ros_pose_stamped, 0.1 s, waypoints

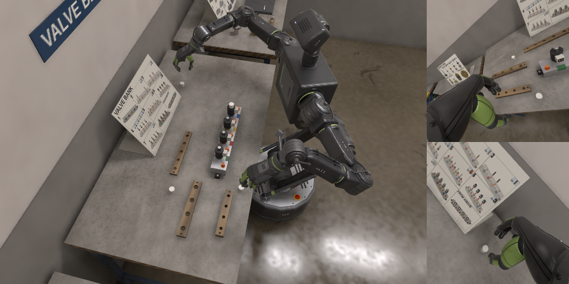R 557 -310 140, 2 0 -100, 100 -2 2, 42, tips 15 18 124, 24 76 125, 6 75 125, -10 40 66, -21 39 59. L 342 472 216, 1 1 -100, -100 0 -1, 55, tips 15 -12 125, 23 -81 126, 7 -82 125, -10 -40 66, -21 -40 59. Base. Camera 562 1020 1212, -7 -60 -80, -99 13 -1
right_pose: {position: {x: 0.5573, y: -0.3101, z: 0.1400}, orientation: {x: 0.713, y: 0.701, z: 0.010, w: 0.007}}
right_gripper: {position: 0.0425}
right_thumb: {thumb_x: 0.0150, thumb_y: 0.0181, thumb_z: 0.1242}
right_index: {index_x: 0.0235, index_y: 0.0758, index_z: 0.1250}
right_middle: {middle_x: 0.0064, middle_y: 0.0754, middle_z: 0.1250}
right_ring: {ring_x: -0.0096, ring_y: 0.0400, ring_z: 0.0661}
right_little: {little_x: -0.0210, little_y: 0.0393, little_z: 0.0593}
left_pose: {position: {x: 0.3417, y: 0.4724, z: 0.2162}, orientation: {x: -0.706, y: 0.708, z: 0.000, w: 0.004}}
left_gripper: {position: 0.0546}
left_thumb: {thumb_x: 0.0152, thumb_y: -0.0117, thumb_z: 0.1245}
left_index: {index_x: 0.0234, index_y: -0.0811, index_z: 0.1257}
left_middle: {middle_x: 0.0066, middle_y: -0.0816, middle_z: 0.1253}
left_ring: {ring_x: -0.0100, ring_y: -0.0401, ring_z: 0.0660}
left_little: {little_x: -0.0212, little_y: -0.0396, little_z: 0.0589}
base: {forward: 0.0000, left: 0.0000, turn_left: 0.000}

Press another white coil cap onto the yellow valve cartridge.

right_pose: {position: {x: 0.5739, y: -0.3339, z: 0.0814}, orientation: {x: 0.709, y: 0.705, z: 0.009, w: 0.006}}
right_gripper: {position: 0.0423}
right_thumb: {thumb_x: 0.0150, thumb_y: 0.0179, thumb_z: 0.1242}
right_index: {index_x: 0.0235, index_y: 0.0766, index_z: 0.1250}
right_middle: {middle_x: 0.0064, middle_y: 0.0753, middle_z: 0.1251}
right_ring: {ring_x: -0.0097, ring_y: 0.0399, ring_z: 0.0661}
right_little: {little_x: -0.0207, little_y: 0.0394, little_z: 0.0594}
left_pose: {position: {x: 0.3415, y: 0.4725, z: 0.2168}, orientation: {x: -0.704, y: 0.711, z: 0.001, w: 0.003}}
left_gripper: {position: 0.0549}
left_thumb: {thumb_x: 0.0153, thumb_y: -0.0117, thumb_z: 0.1245}
left_index: {index_x: 0.0234, index_y: -0.0810, index_z: 0.1257}
left_middle: {middle_x: 0.0066, middle_y: -0.0815, middle_z: 0.1253}
left_ring: {ring_x: -0.0101, ring_y: -0.0403, ring_z: 0.0657}
left_little: {little_x: -0.0209, little_y: -0.0396, little_z: 0.0591}
